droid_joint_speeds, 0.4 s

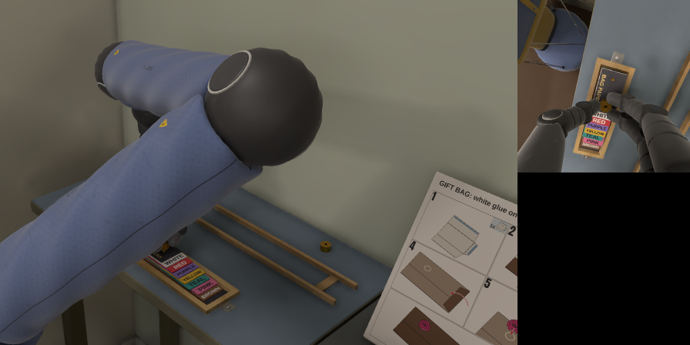R joints 137 28 -103 133 -69 37 169, 487 -43 58, 1 -1 -100, 89 46 0, 9, tips 0 -17 177, 15 14 177, -15 16 178. Torso joints 386. Base. Camera 90 -1007 775, 46 74 -48, 86 -51 4

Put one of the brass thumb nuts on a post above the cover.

[0.00, 0.00, 0.00, 0.00, 0.00, 0.00, 0.00, 0.94, 0.000, -0.023, 0.008, 0.000, 0.014, 0.004, 0.000, 0.020, 0.006, 0.000, 0.000, 0.000, 0.000]
